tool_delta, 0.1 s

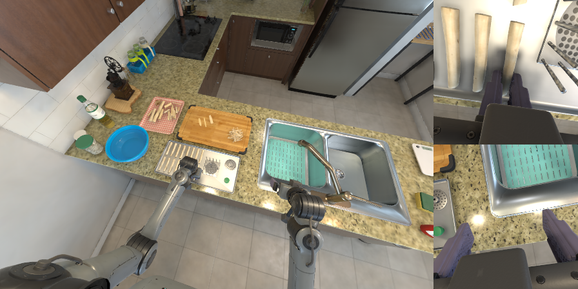R 292 652 137, 13 87 48, 97 0 -26, 94. L -131 883 236, 0 100 0, 97 0 -26, 14. Base. Head 15 63. Camera 1814, 0 89 45, 100 0 0

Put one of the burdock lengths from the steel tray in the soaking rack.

L500500500500500500497 B500500500
